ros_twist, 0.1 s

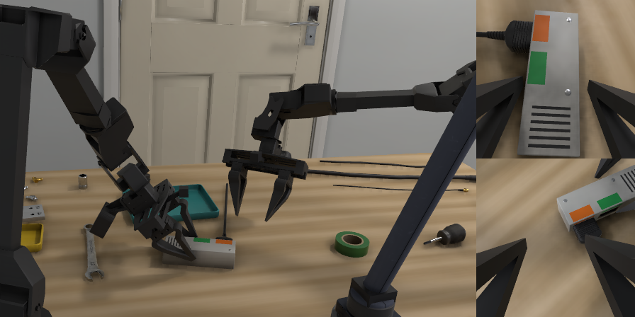R 282 53 74, -47 38 -80, 68 73 -6, 52. L 274 170 27, -26 -58 -78, -92 39 1, 58. Camera -527 455 535, 85 -38 -37, -38 -92 8

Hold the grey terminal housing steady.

right_twist: {linear: {x: 0.000, y: 0.000, z: 0.000}, angular: {x: 0.00, y: 0.00, z: 0.00}}
right_gripper: {position: 0.052}
left_twist: {linear: {x: -0.006, y: -0.019, z: -0.031}, angular: {x: 0.00, y: 0.00, z: 0.00}}
left_gripper: {position: 0.058}
